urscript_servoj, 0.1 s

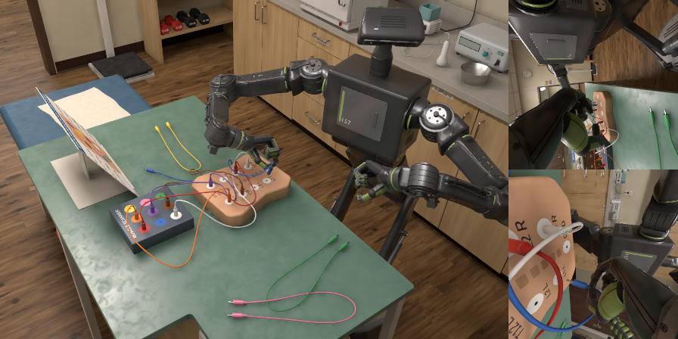R joints 69 55 -70 100 141 -94 -152, 346 -141 1018, -3 80 -59, -100 -3 2, 0, tips 19 39 106, 22 52 109, 7 45 63, -10 42 56, -22 42 51. L joints 54 64 -38 119 129 -75 -109, 365 147 1088, 44 -59 -68, 80 60 -1, 12, tips 18 -28 106, 18 -66 107, 7 -44 74, -10 -41 66, -21 -39 60. Torso joints 431. Base. Camera 1345 589 1989, -60 -50 -62, -64 77 1
servoj([1.2034, 0.9628, -1.2185, 1.7482, 2.4658, -1.6491, -2.6595]) # right
rq_move(255) # right
set_thumb([0.019, 0.039, 0.106]) # right
set_index([0.022, 0.052, 0.109]) # right
set_middle([0.007, 0.045, 0.063]) # right
set_ring([-0.010, 0.042, 0.056]) # right
set_little([-0.022, 0.042, 0.051]) # right
servoj([0.9441, 1.1238, -0.6577, 2.0834, 2.2538, -1.3009, -1.8984]) # left
rq_move(224) # left
set_thumb([0.018, -0.028, 0.106]) # left
set_index([0.018, -0.066, 0.107]) # left
set_middle([0.007, -0.044, 0.074]) # left
set_ring([-0.010, -0.041, 0.066]) # left
set_little([-0.021, -0.039, 0.060]) # left
set_torso([0.431])
set_base([0.000, 0.000, 0.0000])

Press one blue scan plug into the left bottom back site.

servoj([1.2032, 0.9593, -1.2195, 1.7469, 2.4580, -1.6511, -2.6615]) # right
set_thumb([0.019, 0.045, 0.103]) # right
set_index([0.021, 0.045, 0.104]) # right
set_ring([-0.011, 0.043, 0.056]) # right
set_little([-0.021, 0.042, 0.051]) # right
rq_move(223) # left
set_ring([-0.010, -0.041, 0.065]) # left
